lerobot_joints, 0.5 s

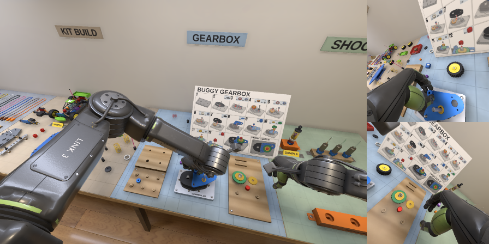R joints 92 61 -112 123 41 -61 80, 456 -234 113, -1 0 -100, 100 0 -1, 30, tips 15 25 124, 24 69 126, 6 69 125, -10 40 66, -21 39 59. L joints 90 8 -117 97 -120 89 -41, 467 39 68, 0 -2 -100, -74 -68 1, 9, tips 16 -34 123, 23 -58 125, 6 -59 124, -10 -41 57, -22 -42 51. Torso joints 449. Base. Camera 106 14 627, 74 16 -65, 21 -98 0
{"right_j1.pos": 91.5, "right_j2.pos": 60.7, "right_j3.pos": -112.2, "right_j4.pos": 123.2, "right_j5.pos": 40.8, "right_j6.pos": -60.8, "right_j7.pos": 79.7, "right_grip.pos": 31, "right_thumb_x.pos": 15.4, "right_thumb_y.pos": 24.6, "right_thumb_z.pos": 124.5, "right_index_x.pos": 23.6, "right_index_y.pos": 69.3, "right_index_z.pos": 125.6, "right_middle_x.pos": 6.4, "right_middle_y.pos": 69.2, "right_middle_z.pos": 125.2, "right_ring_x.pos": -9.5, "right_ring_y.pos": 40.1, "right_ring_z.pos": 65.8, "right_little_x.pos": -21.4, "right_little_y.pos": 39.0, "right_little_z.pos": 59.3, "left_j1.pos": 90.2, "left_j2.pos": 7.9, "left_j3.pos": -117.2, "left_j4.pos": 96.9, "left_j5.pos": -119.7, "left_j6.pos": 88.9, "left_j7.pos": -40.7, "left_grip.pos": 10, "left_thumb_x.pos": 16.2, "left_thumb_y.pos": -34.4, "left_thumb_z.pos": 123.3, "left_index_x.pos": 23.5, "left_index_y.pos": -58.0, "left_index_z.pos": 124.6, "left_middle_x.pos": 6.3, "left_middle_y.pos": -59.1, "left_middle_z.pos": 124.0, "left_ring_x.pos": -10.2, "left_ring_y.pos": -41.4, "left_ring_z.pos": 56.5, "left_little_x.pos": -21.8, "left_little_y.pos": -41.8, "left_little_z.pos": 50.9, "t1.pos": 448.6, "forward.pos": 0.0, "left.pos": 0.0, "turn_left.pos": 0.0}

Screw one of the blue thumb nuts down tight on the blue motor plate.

{"right_j1.pos": 92.2, "right_j2.pos": 61.1, "right_j3.pos": -112.0, "right_j4.pos": 123.5, "right_j5.pos": 41.6, "right_j6.pos": -61.1, "right_j7.pos": 79.2, "right_grip.pos": 31, "right_thumb_x.pos": 15.7, "right_thumb_y.pos": 24.3, "right_thumb_z.pos": 124.3, "right_index_x.pos": 23.7, "right_index_y.pos": 69.3, "right_index_z.pos": 125.6, "right_middle_x.pos": 6.5, "right_middle_y.pos": 69.0, "right_middle_z.pos": 125.6, "right_ring_x.pos": -9.6, "right_ring_y.pos": 40.2, "right_ring_z.pos": 65.4, "right_little_x.pos": -21.2, "right_little_y.pos": 39.1, "right_little_z.pos": 58.9, "left_j1.pos": 96.5, "left_j2.pos": 24.4, "left_j3.pos": -125.2, "left_j4.pos": 110.9, "left_j5.pos": -141.6, "left_j6.pos": 50.4, "left_j7.pos": -85.4, "left_grip.pos": 0, "left_thumb_x.pos": 16.2, "left_thumb_y.pos": -48.0, "left_thumb_z.pos": 118.7, "left_index_x.pos": 22.1, "left_index_y.pos": -53.7, "left_index_z.pos": 123.3, "left_middle_x.pos": 6.1, "left_middle_y.pos": -54.3, "left_middle_z.pos": 122.5, "left_ring_x.pos": -10.1, "left_ring_y.pos": -43.3, "left_ring_z.pos": 55.6, "left_little_x.pos": -21.4, "left_little_y.pos": -41.8, "left_little_z.pos": 50.6, "t1.pos": 443.8, "forward.pos": 0.0, "left.pos": 0.0, "turn_left.pos": 0.0}
